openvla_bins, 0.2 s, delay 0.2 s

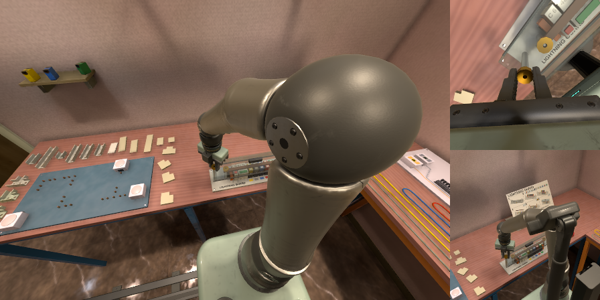R -45 68 629, 0 66 75, 82 42 -37, 23. Base. Head -12 49. Camera 632, 0 -66 -75

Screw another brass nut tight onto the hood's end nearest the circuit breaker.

128 128 128 128 183 191 0 128 128 128 128 128
